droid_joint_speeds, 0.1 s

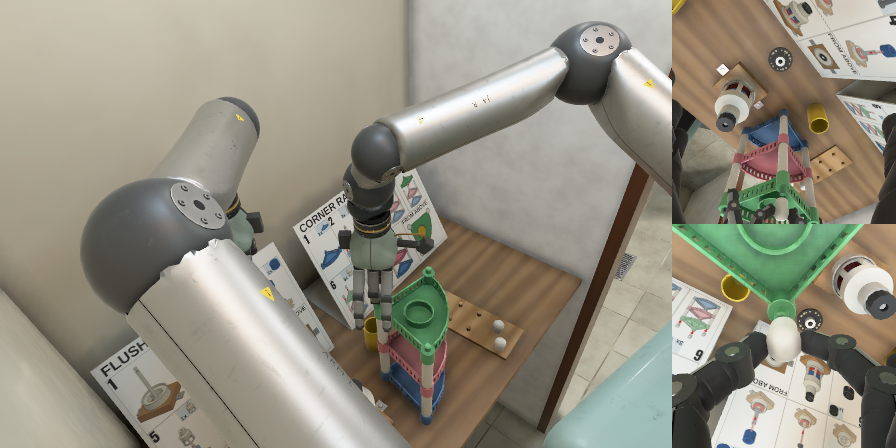R joints 119 6 -112 90 -71 28 36, 527 10 302, 0 0 -100, -73 68 0, 17, tips 0 -18 144, 23 78 145, 0 16 145, -23 78 145. L joints 131 15 -139 74 -67 47 -71, 633 205 376, -1 0 -100, 85 -52 -1, 126, tips 0 76 145, 23 -74 147, 0 -74 147, -23 -74 147. Torso joints 798. Base. Camera 80 309 916, 68 -36 -64, -55 -83 -12

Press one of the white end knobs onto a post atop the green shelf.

[0.00, 0.00, 0.00, 0.00, 0.00, 0.00, 0.00, 0.98, 0.000, 0.000, 0.000, 0.000, 0.000, 0.000, 0.000, 0.000, 0.000, 0.000, 0.000, 0.000, 0.00, 0.00, 0.00, 0.00, 0.00, 0.00, 0.00, 0.00, 0.000, 0.000, 0.000, 0.000, 0.000, 0.000, 0.000, 0.000, 0.000, 0.000, 0.000, 0.000, 0.000, 0.000, 0.000, 0.00]
